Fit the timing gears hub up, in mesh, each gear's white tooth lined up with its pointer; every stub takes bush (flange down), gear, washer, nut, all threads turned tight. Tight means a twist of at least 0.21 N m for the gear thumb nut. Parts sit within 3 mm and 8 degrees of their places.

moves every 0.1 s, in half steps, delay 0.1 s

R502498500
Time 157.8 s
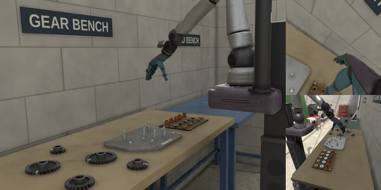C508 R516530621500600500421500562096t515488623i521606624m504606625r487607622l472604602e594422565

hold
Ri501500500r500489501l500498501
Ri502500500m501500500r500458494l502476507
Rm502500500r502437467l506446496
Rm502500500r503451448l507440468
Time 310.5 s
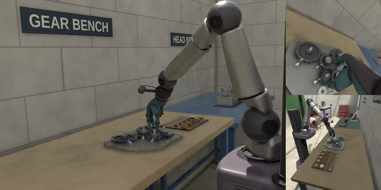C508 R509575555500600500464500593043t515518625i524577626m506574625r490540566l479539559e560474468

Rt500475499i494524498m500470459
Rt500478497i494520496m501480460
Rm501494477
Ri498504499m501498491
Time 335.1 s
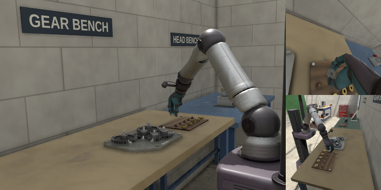C508 R537578625500600500468500595028t515524624i524567625m506567625r490542558l479540553e564489520

R407482394500466500500
R407484394500466500500
R409484396500466500500
R407484396500466500500
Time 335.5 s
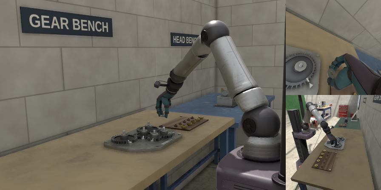C508 R521576607500600501450499587028t515524624i524567625m506567625r490542558l479540553e565483511

R409482396498466500500
R409482394498466500500
R407482394498464500500e493488463
R407484394500464500500
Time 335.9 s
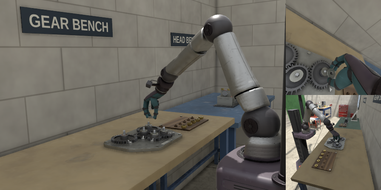C508 R506573590500600500434500575028t515524624i524567625m506567625r490542558l479540553e565479504

R407484396500466500500
R409484396500466500500
R413486400500470500500
R418492405498474500500
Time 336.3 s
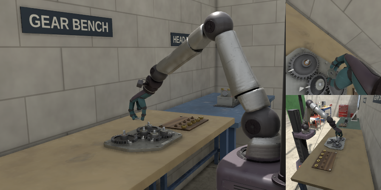C508 R490571573500600501420500561028t515524624i524567625m506567625r490542558l479540553e563478498

R432506422498482502500
R451526443
R472538467
R488538485500498500500
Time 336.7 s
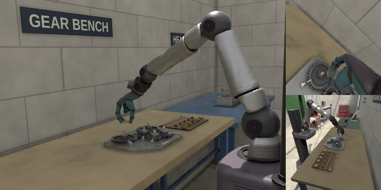C508 R477571559500600500414500550028t515524624i524567625m506567625r490542558l479540553e561478496

R497528494
hold
R504506500
hold
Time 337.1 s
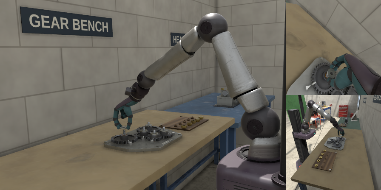C508 R475577557500600500413500549028t515524624i524567625m506567625r490542558l479540553e558479497

hold
Rt502506499m500499500
hold
hold
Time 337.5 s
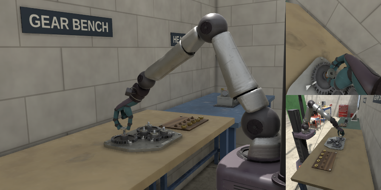C508 R475577557500600500413500549028t515524624i524567625m506567625r490542558l479540553e558479497

hold
R502500502
hold
hold
hold
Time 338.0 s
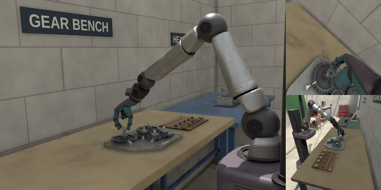C508 R475577557500600500413500549029t516524624i524568625m506568625r490542558l479540553e558479497

R504498500
hold
hold
R502498500
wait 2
R502502502
R502506504
R502510504t500506499
R502510502
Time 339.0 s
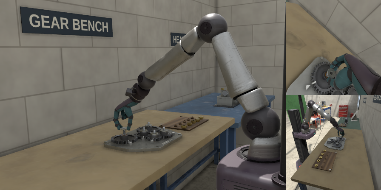C508 R476578557500600500413500549029t516524624i524568625m506568625r490542558l479540553e558479498

R502510500
R502510500
R502514500
R504520500
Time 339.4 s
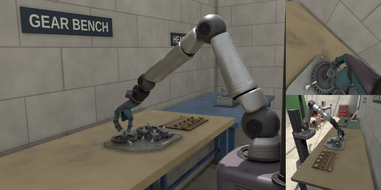C508 R476580558500600500413500549028t516524624i524568625m506568625r490542558l479540553e558480499

R502522500
R502520500
R502512500
hold
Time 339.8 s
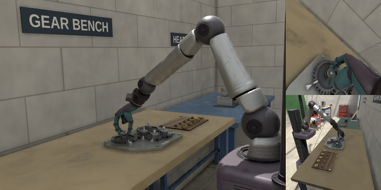C508 R476583558500600500413500549028t516524624i524568625m506568625r490542558l479540553e557481500

hold
Rt500505499
R502494500t500502500i500499500m500499500
R502486500t500499500i500501500m500501500
R502474500t500497500i500503500m500503500
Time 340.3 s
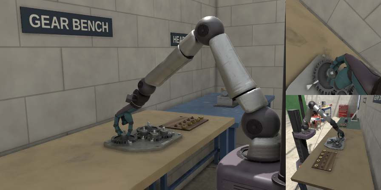C508 R476584558500600500413500549029t516524624i524568625m506568625r490542558l479540553e557481500

R502464500t500495500i500505500m500505500
R502460500t500494500i500507500m500507500r500500502l500500502
R502466500m500506500l500500503
R502474500r500497504l500499503
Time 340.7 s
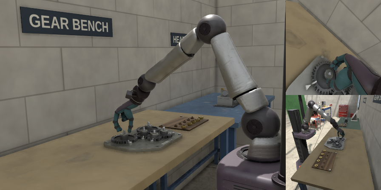C508 R476579558500600500413500550039t516519625i524573625m506573625r490542558l479540553e558480498

Ri499501500r500498504l500500503
R502492500r500500502l500500502
Rr500500502l500500502
Rr500500502
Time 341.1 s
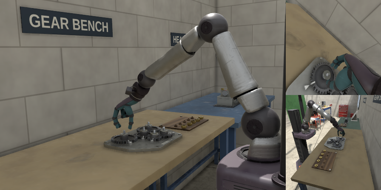C508 R476576558500600500413500549045t516517625i524576625m507577625r490541563l478540557e559479497

hold
Rr500500502l501500501
Rt499499500i500502500
Rt499493501i500509502m500505501r499500504l500499502
Rt499483501i499519502m499515502r499502527l501496513
Rt500476499i498521500m498523501r497526550l499508537
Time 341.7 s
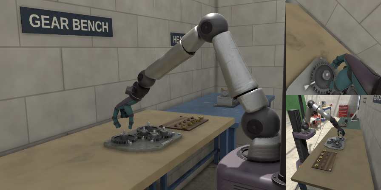C508 R476576558500600500413500549049t515515625i523580626m507578625r490540567l479539559e559479497

Rt501479498i498518497m498523499r497555549l495541546
Rr497561525l492567526
Rr501535505l492553503
Rr501516498l499523495
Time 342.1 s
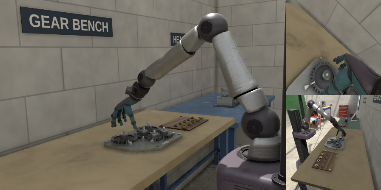C508 R476576558500600500413500549096t515489623i521604625m504604626r487590624l474578610e559479497

Rr501507499l501505498
R509494505t500516501i500488501m500489500r500491499l502483505
R522486511r500489499l500494503
R546482529500498500500t500513500i500488500m500489500r500490499l500495502
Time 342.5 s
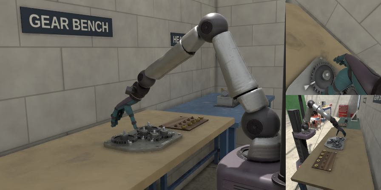C508 R476576558500600500413500549095t515492624i521601625m504603626r488602622l472597606e559479497

R574486549t499512500i500490500m500489500r500488500l500491501
R601492566500496500500t499513500i500489500m500488500r500487500l500490502
R614500575500494500500t500507500i500489500m500488500r500488500l500493501
R618502578500492502500t500504500i500496500m500495500r500495500l500496500
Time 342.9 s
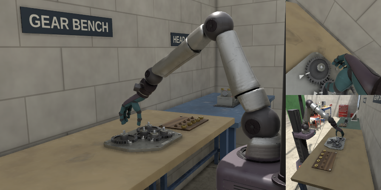C508 R486574564500600500413500548059t515511624i521585626m504587626r488585622l472584609e565478500

R620504580500492500500t500502500i500496500m500495500r500497500
R620506580500492500500t500502500i500498500m500499500l500498500
R620506580500492500500t501507499i500495499m500497499
R620506580500492500500t500501500i500499500
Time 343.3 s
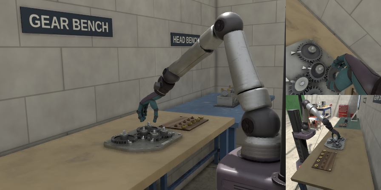C508 R505574578500600500410500544048t515516624i521578626m505579626r488579621l472580609e575478506

R620504580500492500500
R620504580500492500500m499499500e537518542
R620506578500492500500
R618508576500494500500
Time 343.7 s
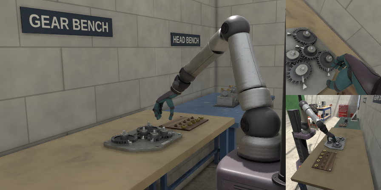C508 R525575591500600500408500540045t515517624i521577626m504578625r488578621l472580609e583480513

R612512573500494500500
R594524561
R568538544500496500500
R541546525
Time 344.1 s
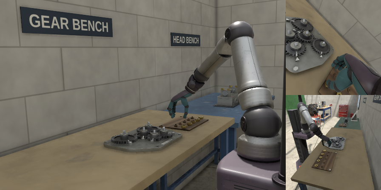C508 R544578604500600500407500537045t515517624i521577626m504577625r488578621l472580609e590485521

R519542510
R508528501
R502514498
hold
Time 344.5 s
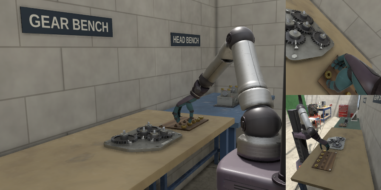C508 R549585607500600500407500536045t515517624i521577626m504577625r488578621l472580609e592489526

R500500498
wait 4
R500498496
hold
hold
hold
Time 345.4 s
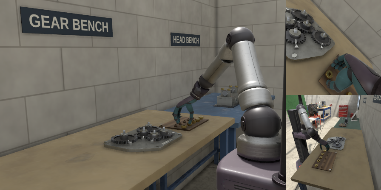C508 R549585607500600500407500536045t515517624i521577626m504577625r488578621l472580609e592489526

hold
R500512498t500505500i500494500m500496501r500495500l500495500
R500524498
R502530498t500505500i500494500m500495500r500495500l500496500
R502526498t500504500i500494500m500494500r500495500l500495500
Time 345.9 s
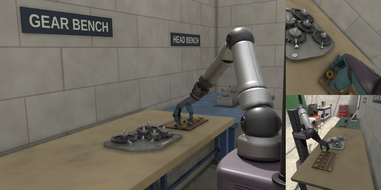C508 R549587607500600500407500536038t515520624i521573626m504574626r488575621l472576609e592489527

R502516498t500504500i500494500m500494500r500495500l500495500
Rt500504500i500494500m500495500r500495500l500495500
Rt500504500i500494500m500494500r500495500l500495500
Rt500504500i500494500m500494500r500495500l500495500
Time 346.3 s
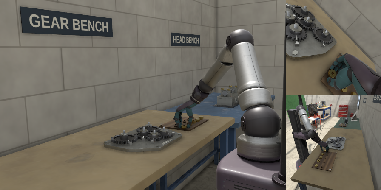C508 R549591607500600500407500536027t515525624i521566626m504567626r488569621l472570609e593491529

Rt500500499i500499500m500494500r500495500l500494500
Rt500501499i500497499m500499499r500494500l501493500
Rt501509498i500494498m501499499r500492500l501493500
Rt501515497i499492498m501498499
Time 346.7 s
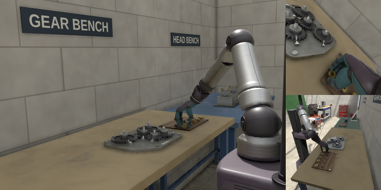C508 R549591607500600500407500536023t515524624i521562626m504562626r488562622l472563609e593491529

Rm500497499
R500496496
R499482494t501513497i500491497m500496498
R495464489500496500500
